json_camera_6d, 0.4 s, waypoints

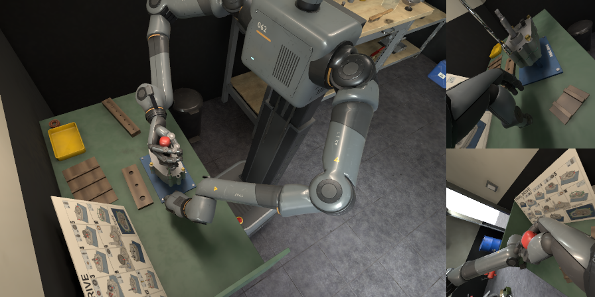R -130 12 781, 84 50 -22, -54 82 -18, 0, tips 12 48 120, 23 42 121, 6 58 128, -15 79 121. L -152 219 961, -10 57 82, 78 55 -28, 58, tips 16 -9 124, 27 -84 125, 6 -84 125, -13 -40 67. Base. Camera 1807, 10 -57 -82
{"right": {"position": [-0.130, 0.012, 0.781], "rotation": [-0.091, -0.264, -0.960, -0.538, 0.824, -0.176], "gripper": 0.000, "thumb": [0.012, 0.048, 0.120], "index": [0.023, 0.042, 0.121], "middle": [0.006, 0.058, 0.128], "ring": [-0.015, 0.079, 0.121]}, "left": {"position": [-0.152, 0.219, 0.961], "rotation": [0.614, -0.610, 0.501, 0.783, 0.554, -0.284], "gripper": 0.058, "thumb": [0.016, -0.009, 0.124], "index": [0.027, -0.084, 0.125], "middle": [0.006, -0.084, 0.125], "ring": [-0.013, -0.040, 0.067]}, "base": [0.000, 0.000, 0.000]}

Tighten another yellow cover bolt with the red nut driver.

{"right": {"position": [-0.136, 0.017, 0.785], "rotation": [-0.119, -0.283, -0.952, -0.581, 0.797, -0.164], "gripper": 0.000, "thumb": [0.018, 0.054, 0.119], "index": [0.023, 0.043, 0.122], "middle": [0.006, 0.047, 0.123], "ring": [-0.015, 0.076, 0.121]}, "left": {"position": [-0.153, 0.220, 0.962], "rotation": [0.614, -0.611, 0.500, 0.783, 0.554, -0.284], "gripper": 0.058, "thumb": [0.017, -0.009, 0.123], "index": [0.027, -0.084, 0.125], "middle": [0.006, -0.084, 0.125], "ring": [-0.013, -0.040, 0.067]}, "base": [0.000, 0.000, 0.000]}
